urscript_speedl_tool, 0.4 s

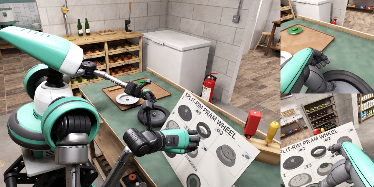R 138 465 554, 23 56 80, 97 -9 -22, 96, tips 15 -12 123, 21 106 124, 4 106 125, -13 107 122, -28 104 102. L 88 652 1058, 58 81 -8, -14 0 -99, 50, tips 15 -14 125, 21 -79 125, 4 -79 125, -12 -80 122, -28 -89 109. Base. Camera 1523, 0 48 88, 100 0 0

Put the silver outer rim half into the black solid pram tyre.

speedl(in_tool([0.000, 0.000, 0.000, 0.00, 0.00, 0.00]), a=5) # right
rq_move(0) # right
set_thumb([0.000, 0.000, 0.000]) # right
set_index([0.000, 0.000, 0.000]) # right
set_middle([0.000, 0.000, 0.000]) # right
set_ring([0.000, 0.000, 0.000]) # right
set_little([0.000, 0.000, 0.000]) # right
speedl(in_tool([0.058, 0.002, -0.078, 0.00, 0.00, 0.00]), a=5) # left
rq_move(121) # left
set_thumb([0.000, 0.000, 0.000]) # left
set_index([0.000, 0.000, 0.000]) # left
set_middle([0.000, 0.000, 0.000]) # left
set_ring([0.000, 0.000, 0.000]) # left
set_little([0.000, 0.008, 0.000]) # left
set_base([0.000, 0.000, 0.000])
